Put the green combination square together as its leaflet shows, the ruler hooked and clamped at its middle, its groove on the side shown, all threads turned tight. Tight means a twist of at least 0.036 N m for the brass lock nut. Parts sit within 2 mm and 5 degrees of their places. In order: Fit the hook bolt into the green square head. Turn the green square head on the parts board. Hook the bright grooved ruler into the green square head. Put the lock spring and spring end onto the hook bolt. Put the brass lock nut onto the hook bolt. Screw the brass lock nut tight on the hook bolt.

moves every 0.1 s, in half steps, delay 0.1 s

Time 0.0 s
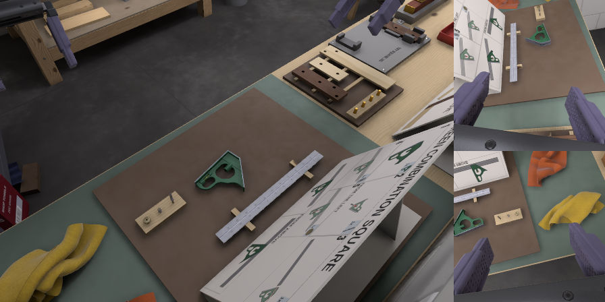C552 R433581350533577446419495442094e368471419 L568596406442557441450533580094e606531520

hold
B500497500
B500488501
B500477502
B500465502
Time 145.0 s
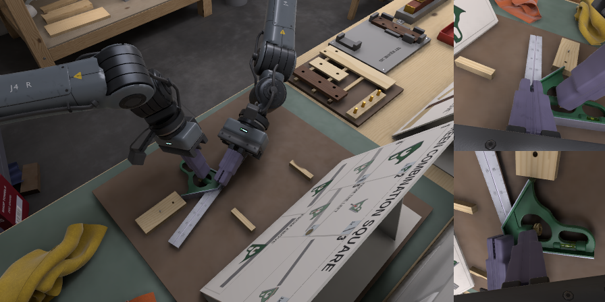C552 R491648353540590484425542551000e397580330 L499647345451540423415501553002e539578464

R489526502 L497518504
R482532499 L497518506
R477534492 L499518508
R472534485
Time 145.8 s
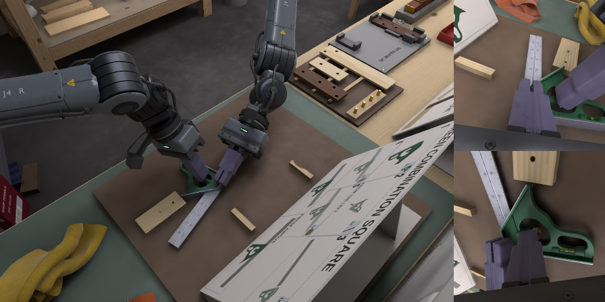C552 R490649351543589485426544551000e393580329 L499647345451540423416501554002e539578464

R491502492e516490499
R496492497e518486499 L497518504e499496494
R508490510
R511498516
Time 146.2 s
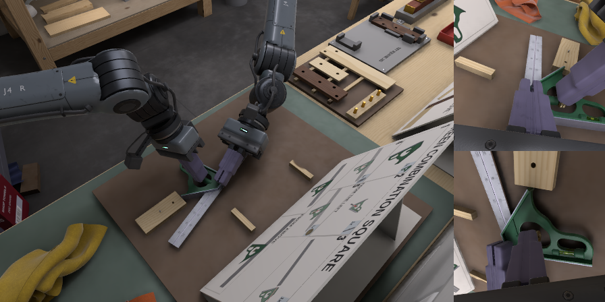C552 R490648351540590484425542551000e396579329 L499647345451540423415501553002e539577464

R503516515
R497528508
R487526504
R477530502 L497518506
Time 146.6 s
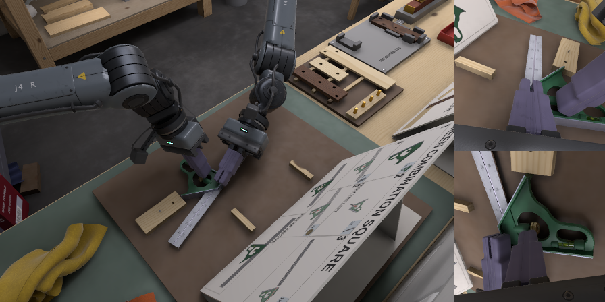C552 R491649353540590484425543551000e397580330 L499647345451540423416500553002e539577464

R472532497 L499520508
R468534488
R466534484 L500520510
R465534481
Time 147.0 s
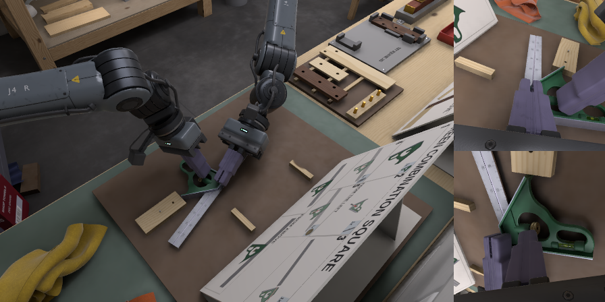C552 R490649352543589484426545551000e393580329 L499647345451540423416500554002e539577464

R487522494 L499520508
R501510494 L497520506
R508498499 L495520503
R513486506
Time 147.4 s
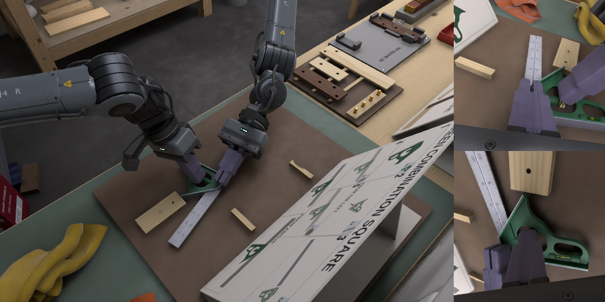C552 R488650350541590485425543551000e393580329 L499647345451540422416501553002e539577464

R514488515
R509498516
R504516513
R497528508
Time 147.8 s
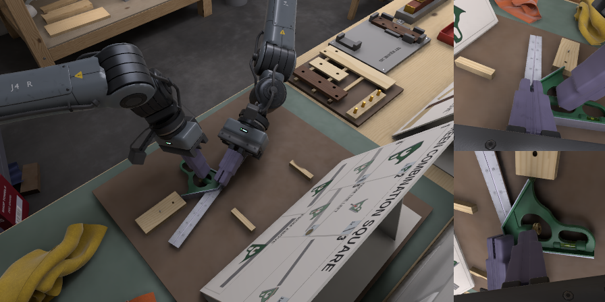C552 R491648352540590484425542551000e397579330 L499647345451540422416501553002e539577464

R489526502 L497520506
R482530499
R477532492 L499520508
R472534485
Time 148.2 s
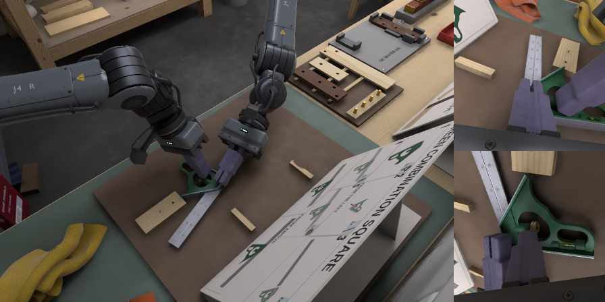C552 R491649353542589484426544551000e395580330 L499647345451540423416500554002e539577464

R471534480 L500520510
R469534478
R474526477 L501520508
R482516478 L499520506
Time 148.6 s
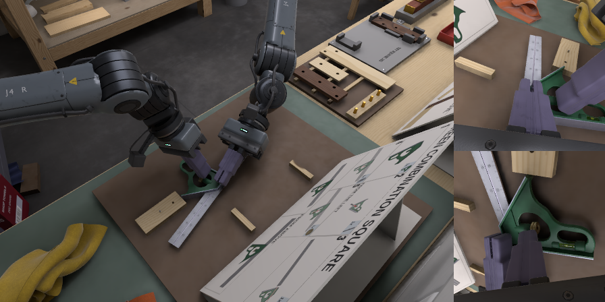C552 R491649352543589486426544551000e393580329 L499647345451540422416501554002e539577464

R488496477 L497520506
R488480475 L495520503
R496478487
hold
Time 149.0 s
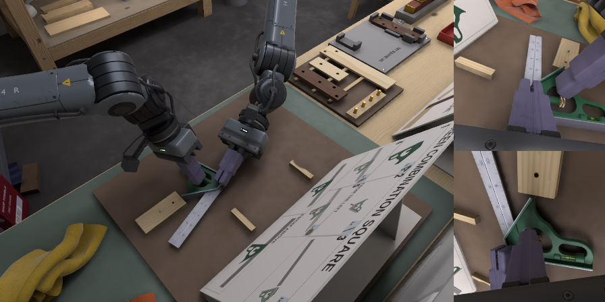C552 R488647348540590484425542551000e393579328 L499647345451540422416501553002e539577464

hold
hold
R510504520e520498504
R522510537
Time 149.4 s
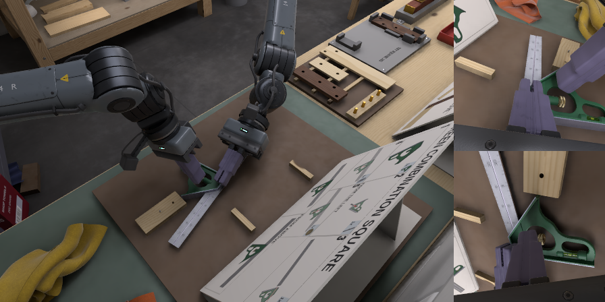C552 R488646348540590484425542551000e393578328 L499647345451540422416501553002e539577464

R515522529
R498534512
R487528502 L497520506
R482532499
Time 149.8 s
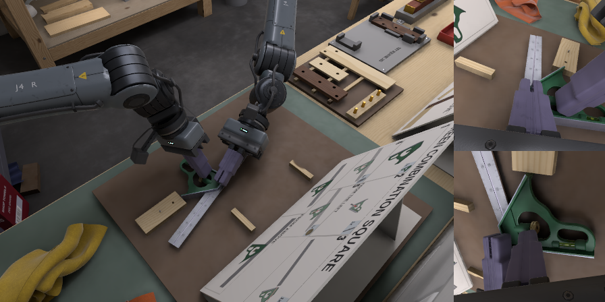C552 R492649353541590484426543551000e397580330 L499647345451540423416501553002e539577464

R477532494 L499520508
R474534487
R471534482 L500520510
R469534478
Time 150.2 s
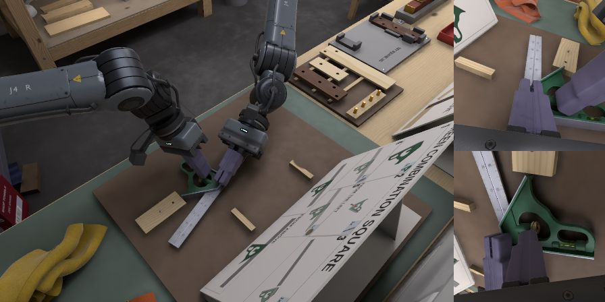C552 R491649353543589485426544551000e395580329 L499647345451540423416500554002e539577464

R474526477 L499520508
R481516480 L497520506
R494502489
R501490496
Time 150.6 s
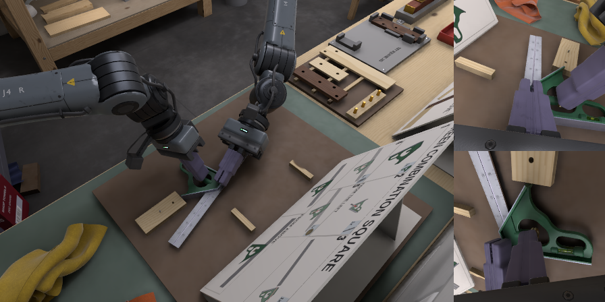C552 R490649351541590485425543551000e394580329 L499647345451540422416501553002e539577464

R509488508 L495520503
R509498518
R503516515
R495528507
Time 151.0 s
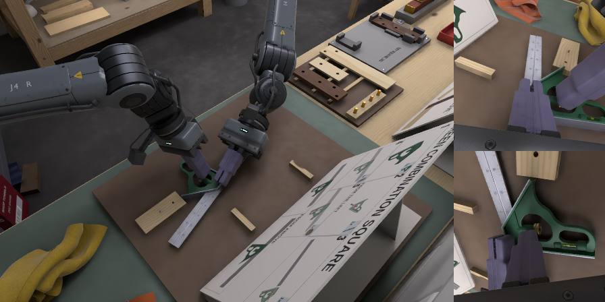C552 R491648352540590484425542551000e397579330 L499647345451540422416501553002e539577464

R487526504
R479530502 L497520506
R474532497 L499520508
R469534490
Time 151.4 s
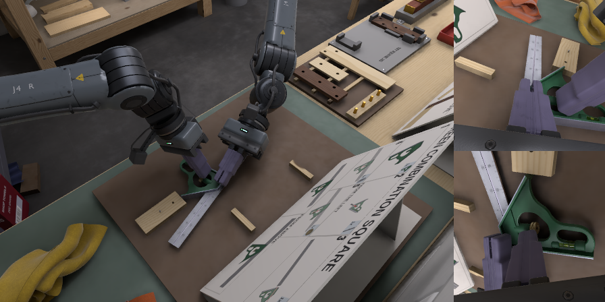C552 R491649353542589484426544551000e395580330 L499647345451540423416500554002e539577464

R468534486 L500520510
R472532485
R484522485 L499520508
R497510485 L497520506
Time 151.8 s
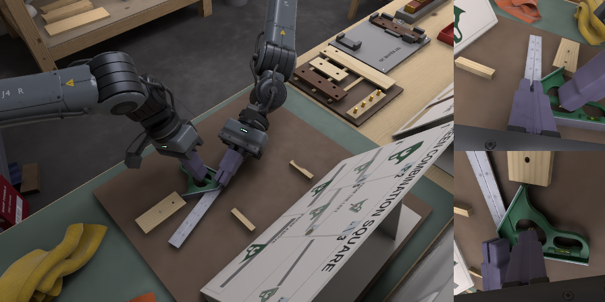C552 R489649352543589485426544551000e393580329 L499647345451540423416501554002e539577464

R500498488
R506488491 L495520503
R511488506
R509498516e520494504 L495520503
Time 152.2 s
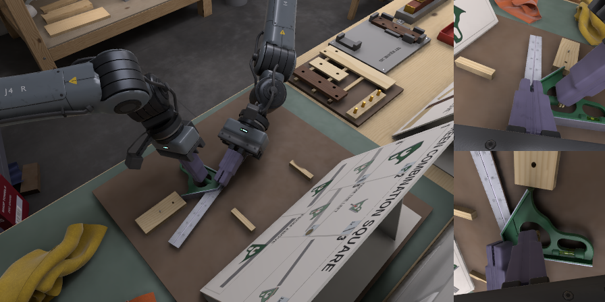C552 R490648351540590484425542551000e396579329 L499647345451540422416501553002e539577464

R501514514
R497526508
R489526502 L497520506
R484532499
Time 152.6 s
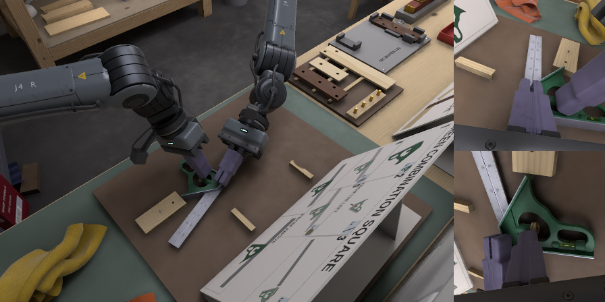C552 R491649353540590484425543551000e397579330 L499647345451540423416501553002e539577464

R479532494 L497520508
R476534487 L498520510
R474534485 L500520510
R478532488
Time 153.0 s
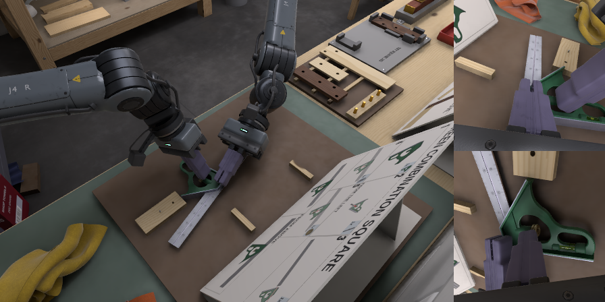C552 R491649351542589484426544551000e394580329 L499647345451540423416501554002e539577464

R482526488 L499520508
R488516490 L497520506
R493504493
R497492495
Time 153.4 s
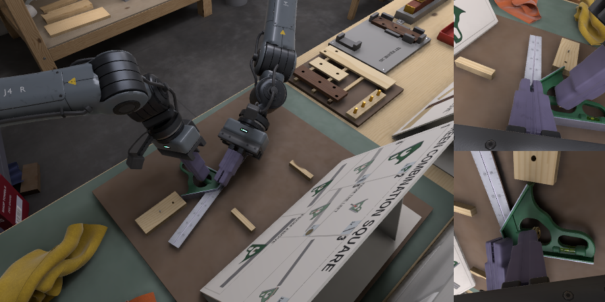C552 R490649351541590485425543551000e395579329 L499647345451540422416501554002e539577464

R505490507 L495520503
R509498516 L495520503
R503516515
R497528508
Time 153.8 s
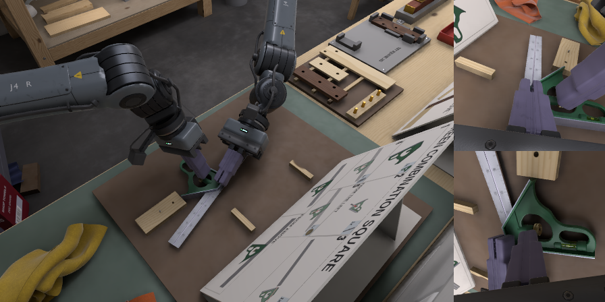C552 R492648352540590484425542551000e397580330 L499647345451540422416501554002e539577464

R487526504
R479532502 L497520506
R474534497 L499520508
R469534492
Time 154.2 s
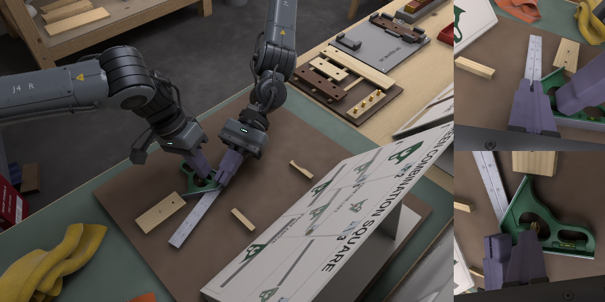C552 R491649353542589483426544551000e395580330 L499647345451540423416500554002e539577464

R468534488 L500520510
R466534484
R484522487 L499520508
R496512487 L497520506
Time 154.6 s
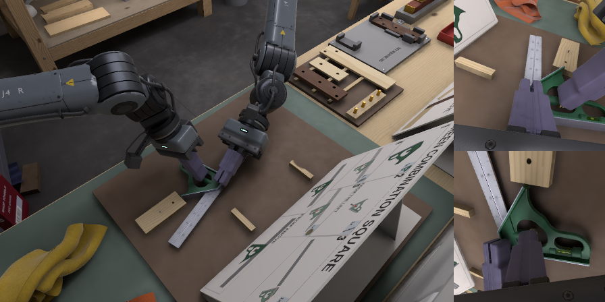C552 R489649351543589485426544551000e393580329 L499647345451540423416501554002e539577464

R502500490499502506500
R505488495 L495520503
R509488504
R509498516
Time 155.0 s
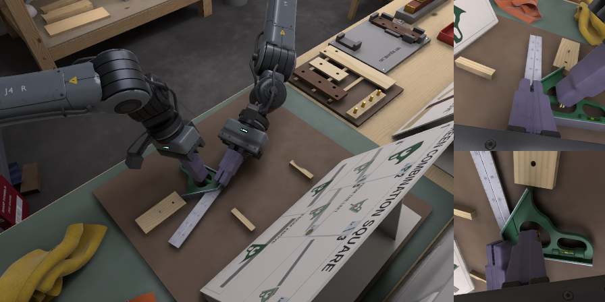C552 R490648351540590484425542551000e396579329 L499647345451540422416501553002e539577464

R504516513
R497528508e502504502
R489526502e492504499 L495520505
R482532499 L497520506
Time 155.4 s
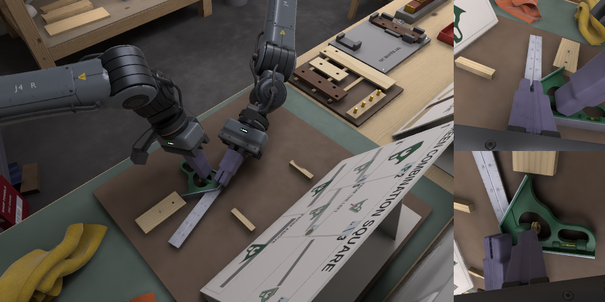C552 R492649353541590484426543551000e397579330 L499647345451540423416500554002e539577464

R479534494 L497520508
R476534489 L498520510
R473534483 L500520510
R471534480
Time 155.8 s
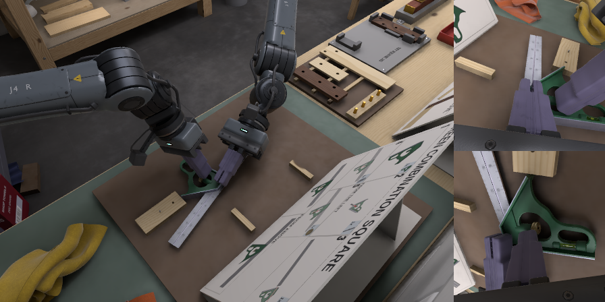C552 R492649353543589485426544551000e395580329 L499647345451540423416501554002e539578464

R475526479 L499520508
R480516478 L497520506
R480500474
R483484472
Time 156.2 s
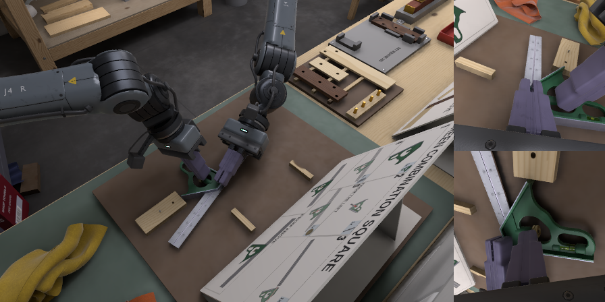C552 R490649351541590485425543551000e393579328 L499647345451540422416501554002e539578464

R495480485 L495520503
hold
hold
hold
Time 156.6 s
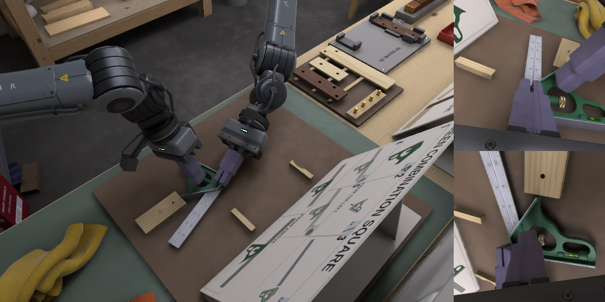C552 R489646347540590484425542551000e393577327 L499647345451540422416501553002e539578464

R510504520
R522510537
R515524531
R500532512
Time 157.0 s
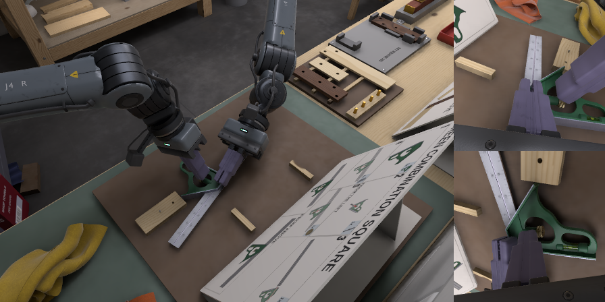C552 R491647351540590484425542551000e397578329 L499647345451540422416501553002e539577464

R490528500 L497520506
R484532497
R479534492 L497520508
R476534487 L498520510
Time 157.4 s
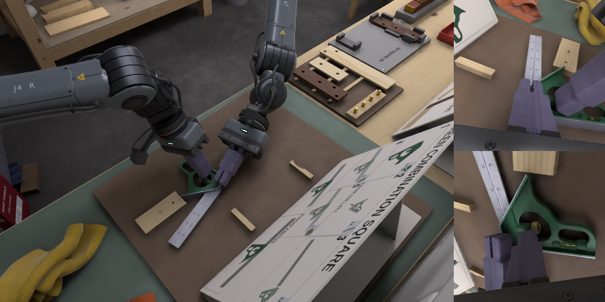C552 R492649353542590484426544551000e396580330 L499647345451540423416501554002e539577464

R473536483
R471534478 L500520510
R476526477 L498520510
R482518478 L497520506
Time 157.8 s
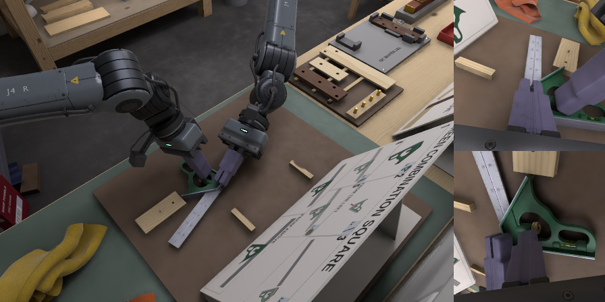C552 R491649352543589486426544551000e394580329 L499647345451540422416501554002e539578464

R489504484
R496494491
R506490509
R511496516
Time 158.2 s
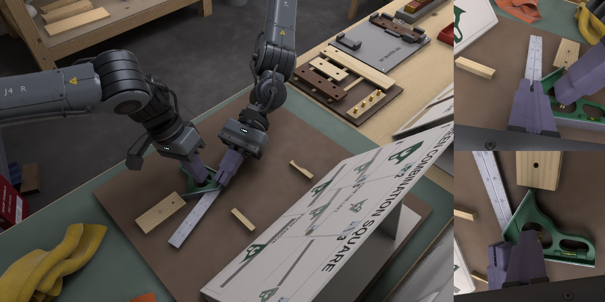C552 R490648350540590485425542551000e395579329 L499647345451540422416501553002e540578464

R506514513 L495520503
R497528508
R485526505
R479532504 L497520506
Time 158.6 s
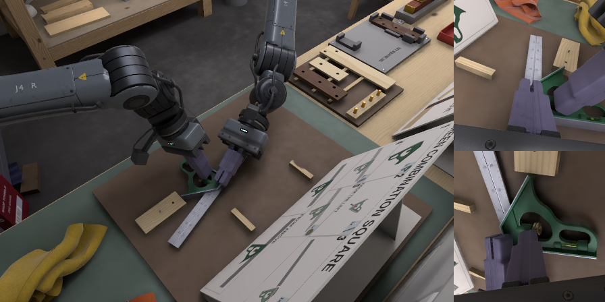C552 R492649352541590483426543551000e397580330 L499647345451540423416500554002e539577464

R474532499e482504497 L497522508
R471534495 L498522510
R467534490 L500522510
R472532495
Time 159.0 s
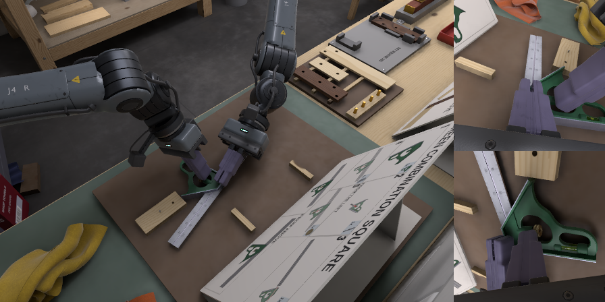C552 R491649351543589484427545551000e394579329 L499647345451540423416500554002e539578464

R479524492 L499522508
R488516490 L497522506
R493504493
R496492497 L495522505
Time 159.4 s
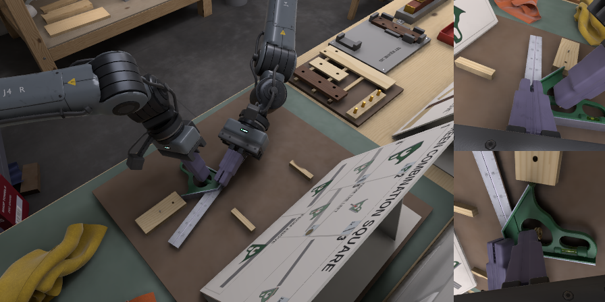C552 R491649351542590485426543551000e395579329 L499647345451540422416501554002e539578464

R505490507
R511498516
R503516515
R495528507
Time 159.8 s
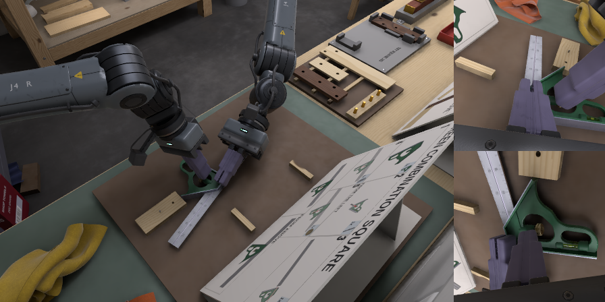C552 R492648352540590484425542551000e397579329 L499647345451540422416501553002e539578464

R489526502 L495522505
R482532499 L497522506
R479534494 L497522508
R474534487 L498522510
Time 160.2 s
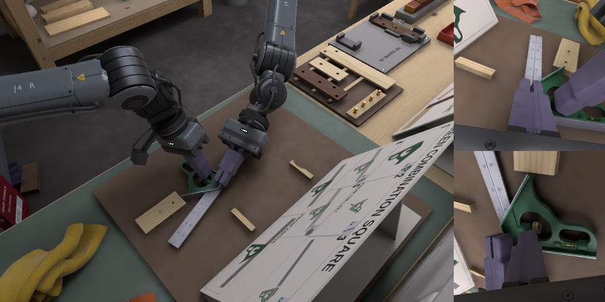C552 R492649353542589484426544551000e396580329 L499647345451540423416500554002e539578464

R471534482
R471534478 L500522510
R476526477 L498522510
R482518478 L497522506
